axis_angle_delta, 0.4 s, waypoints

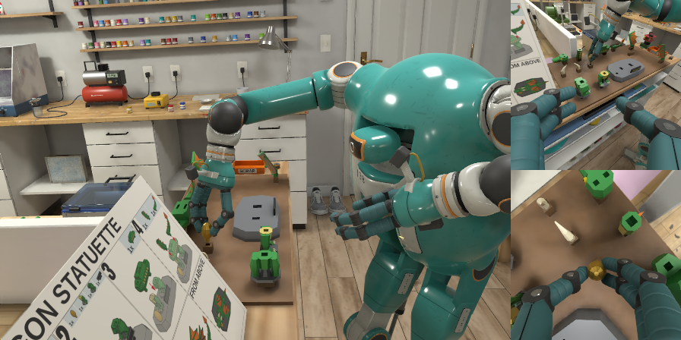R 529 -88 948, 32 14 -94, 40 -92 -1, 14, tips 0 -17 145, 12 15 146, -12 14 146. L 383 202 1062, 36 -83 -43, -91 -41 4, 50, tips 0 34 146, 12 -33 147, -12 -33 147. Base. Camera 776 667 1372, -41 -84 -36, -89 45 -5

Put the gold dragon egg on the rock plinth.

right position: -6.8 0.4 3.9; rotation: -0.10 -1.00 0.00 1.8; gripper: 0.0; thumb: 0.0 2.0 -0.9; index: 0.0 -1.5 -0.6; middle: 0.0 -1.6 -0.7
left position: 0.0 0.0 0.0; thumb: 0.0 0.0 0.0; index: 0.0 0.0 0.0; middle: 0.0 0.0 0.0
base: 0.0 0.0 0.0
